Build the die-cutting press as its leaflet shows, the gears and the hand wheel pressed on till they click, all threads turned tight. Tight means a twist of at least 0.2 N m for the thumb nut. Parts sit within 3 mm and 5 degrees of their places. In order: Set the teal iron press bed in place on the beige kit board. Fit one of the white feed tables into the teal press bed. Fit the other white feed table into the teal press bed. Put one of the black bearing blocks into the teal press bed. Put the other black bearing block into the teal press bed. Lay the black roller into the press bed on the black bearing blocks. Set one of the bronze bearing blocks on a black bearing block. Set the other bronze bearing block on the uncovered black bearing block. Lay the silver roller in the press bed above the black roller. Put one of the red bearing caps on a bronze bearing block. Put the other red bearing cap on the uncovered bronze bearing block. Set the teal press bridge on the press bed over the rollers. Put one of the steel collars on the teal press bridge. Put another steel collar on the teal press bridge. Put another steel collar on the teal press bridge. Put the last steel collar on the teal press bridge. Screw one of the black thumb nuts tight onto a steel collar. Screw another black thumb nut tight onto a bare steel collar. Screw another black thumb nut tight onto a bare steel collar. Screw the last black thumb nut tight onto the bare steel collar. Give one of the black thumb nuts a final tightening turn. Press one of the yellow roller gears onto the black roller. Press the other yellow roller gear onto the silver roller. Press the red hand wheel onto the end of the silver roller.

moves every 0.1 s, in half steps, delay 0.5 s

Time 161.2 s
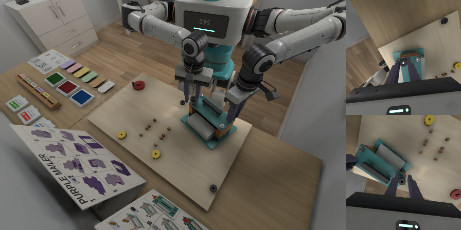C554 R514632358500600501407500538031e460565410 L553632336500600500421500439025e622553364

R474500453 L500500500500600500500
R476500461 L500500500500564500500
hold
hold
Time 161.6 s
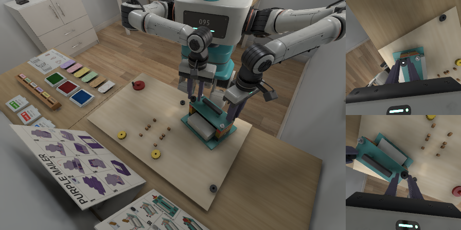C554 R518632365500600500407500538031e459563411 L553632336500600499413500451024e622553363

L500500500500506500500
hold
hold
R505500496 L500500500500504500516
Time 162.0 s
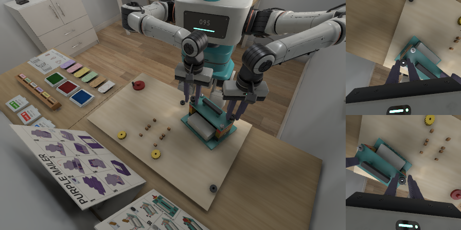C554 R514632359501600501407501538032e459565410 L553632336500600500401500510024e623556362

R515500497
R526500524
R524500548 L500496500
R511500543e481486513 L498478499500504500500
R488500518 L496462491
